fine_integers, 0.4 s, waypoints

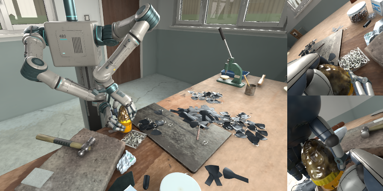R 399 288 36, 24 88 -41, 97 -25 1, 61, tips 15 9 123, 24 86 123, 6 85 123, -8 28 65, -17 31 57. L 400 286 78, 1 0 -100, -38 -93 0, 64, tips 15 -11 122, 20 -90 123, 4 -89 123, -13 -83 120, -28 -84 106. Camera 1090 354 527, -90 4 -44, 5 100 -1
39946,28848,3610,-17327,-13521,-11362,6130,1544,928,12273,2373,8633,12313,617,8483,12286,-771,2818,6462,-1662,3056,5659,39956,28639,7800,-30825,6043,-97,6364,1534,-1120,12227,2016,-9019,12252,405,-8948,12282,-1285,-8271,11962,-2758,-8446,10570

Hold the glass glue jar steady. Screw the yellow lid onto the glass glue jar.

39937,28830,3588,-17403,-13621,-11317,4698,1717,4905,11074,2219,6873,12302,603,6206,11774,-797,2835,6375,-1648,3040,5831,39653,28805,7672,-27117,15700,-91,4879,1632,-4925,11127,1999,-6400,12247,518,-7770,12181,-1202,-8086,11950,-2765,-8443,10582
